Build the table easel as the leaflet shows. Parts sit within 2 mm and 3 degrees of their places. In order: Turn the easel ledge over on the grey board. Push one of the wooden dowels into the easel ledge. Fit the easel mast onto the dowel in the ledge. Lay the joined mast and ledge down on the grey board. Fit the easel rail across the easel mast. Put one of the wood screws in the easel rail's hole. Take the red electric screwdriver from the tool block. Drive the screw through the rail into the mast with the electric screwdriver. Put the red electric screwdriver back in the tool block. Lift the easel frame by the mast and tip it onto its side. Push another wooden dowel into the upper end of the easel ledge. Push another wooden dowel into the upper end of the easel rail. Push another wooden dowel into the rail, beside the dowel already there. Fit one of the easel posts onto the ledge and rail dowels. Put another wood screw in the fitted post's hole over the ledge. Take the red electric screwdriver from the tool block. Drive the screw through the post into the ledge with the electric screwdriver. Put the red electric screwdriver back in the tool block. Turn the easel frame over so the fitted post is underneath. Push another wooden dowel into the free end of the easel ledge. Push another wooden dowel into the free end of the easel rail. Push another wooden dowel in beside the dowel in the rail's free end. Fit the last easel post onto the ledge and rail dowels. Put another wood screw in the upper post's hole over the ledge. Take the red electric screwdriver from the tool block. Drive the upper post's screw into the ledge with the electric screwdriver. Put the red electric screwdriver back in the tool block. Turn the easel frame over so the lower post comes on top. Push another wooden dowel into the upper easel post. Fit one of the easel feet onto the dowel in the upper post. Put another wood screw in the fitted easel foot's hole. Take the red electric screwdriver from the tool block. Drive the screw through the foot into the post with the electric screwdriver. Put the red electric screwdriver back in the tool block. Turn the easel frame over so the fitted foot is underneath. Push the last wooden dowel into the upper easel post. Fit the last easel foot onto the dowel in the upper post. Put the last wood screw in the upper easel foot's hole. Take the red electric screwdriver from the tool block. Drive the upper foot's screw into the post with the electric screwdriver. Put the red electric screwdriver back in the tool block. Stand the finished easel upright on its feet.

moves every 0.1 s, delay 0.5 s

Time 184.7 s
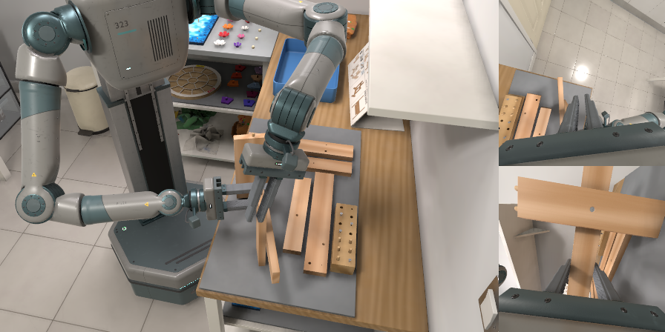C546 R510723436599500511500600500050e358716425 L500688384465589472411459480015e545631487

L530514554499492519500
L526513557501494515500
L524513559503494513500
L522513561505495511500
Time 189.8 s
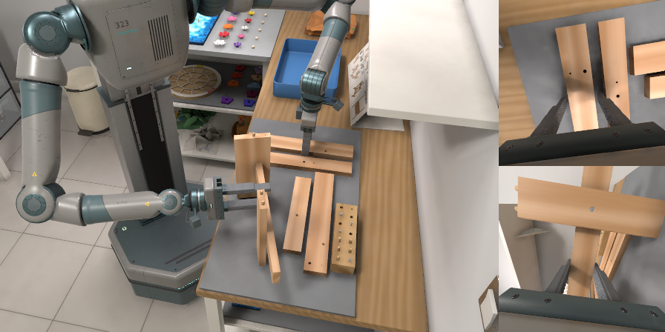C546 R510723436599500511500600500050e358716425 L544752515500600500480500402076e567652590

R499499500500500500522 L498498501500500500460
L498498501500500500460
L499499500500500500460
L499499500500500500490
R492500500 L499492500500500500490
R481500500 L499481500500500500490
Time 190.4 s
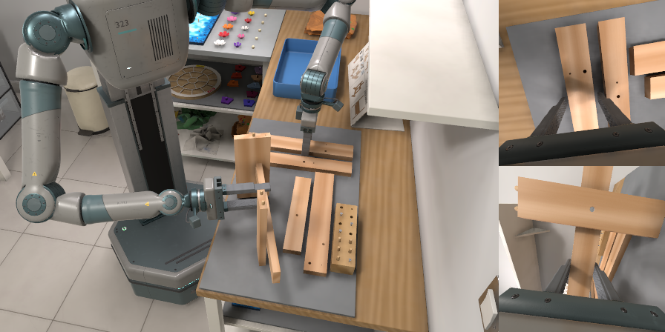C546 R510723436599500511500600500050e358716425 L544752515500600500480500402064e567652590

R468499498 L497465496496505502500
R457498498 L492452490489514506500
R457492499497498498500 L485445484482522510500
R464481505492493496500 L480445477478525513500
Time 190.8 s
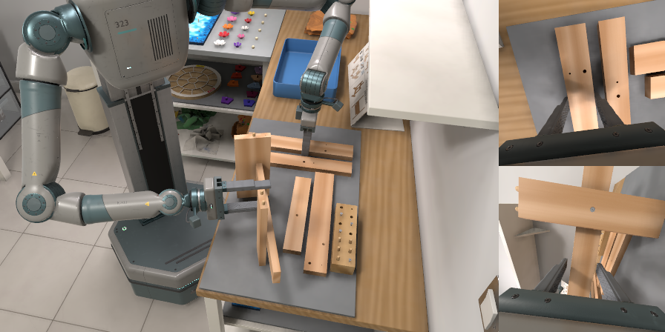C546 R510723436599500511500600500072e358716425 L544752515500600500480500402059e567652590

R476469512488489494500 L476448473475525515500
R485461516485487493500 L474450468473524515500
R490458519485486493500 L471449466472523515500
R492456520485486492500 L467447465470521515500
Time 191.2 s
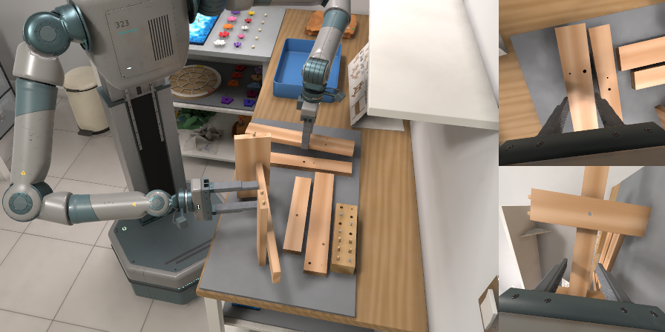C546 R498722435599500512500600499072e346714425 L543738512494599491467489406060e566646597

R492455520485486492500 L465446465469519515500
R491456521485486492500 L464445464468517514500
R490456521485486493500 L464444464467514513500
R490457520485485493500 L464443465467512512500
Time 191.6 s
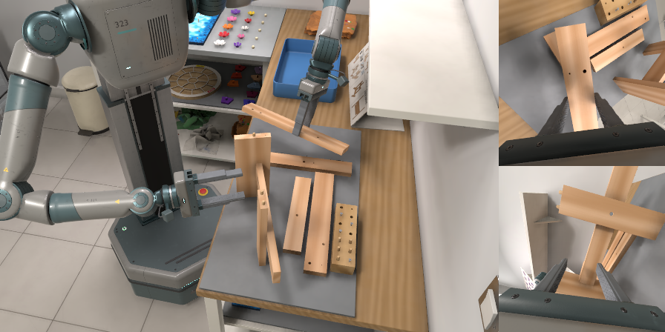C546 R491711440597496525508598484072e342705417 L534721502471590467447456428060e562639606

R489457520485485493500 L464443467467510510500
R488457519485485493500 L465443468467509508500
R487457520485485493500 L465443469466507506500
R487457520486485493500 L465444471467506504500
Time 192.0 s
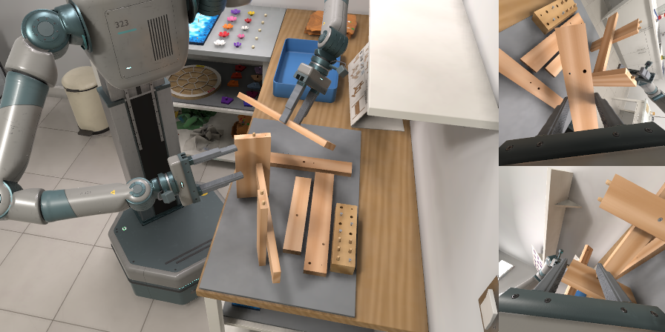C546 R489696447591493542521593469072e343695408 L522703490449567446444426463060e561638609

R488459520486486493500 L466445473467505502500e508514481
R490463521487486493500 L467447475468504499500e508517476
R496471521489488494500 L470451477471503498500e508519475
R504481521493491496500 L475458481476501497500e506520478
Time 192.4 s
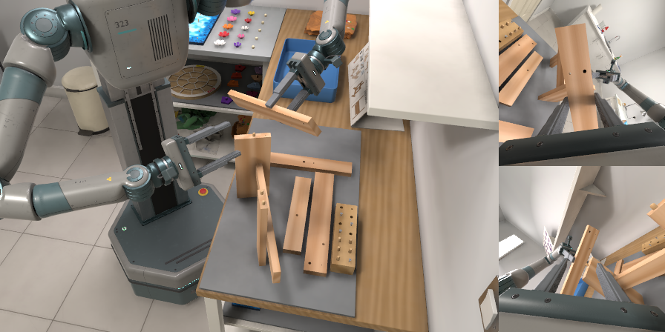C546 R485681453581495558535584458072e346682399 L511684478437537432449414501060e562640606

R507490517496495498500 L483470487483501497500e505514483
R505496511 L490483494e502510489
Le501505494
hold
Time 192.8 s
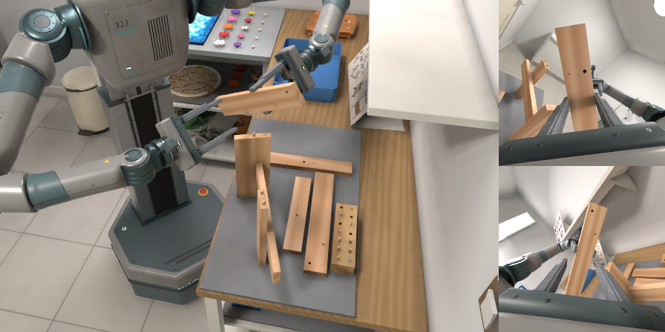C546 R482668460571499571549573453072e352671394 L500665469433510426449422536060e565645600

hold
R499499500
hold
hold
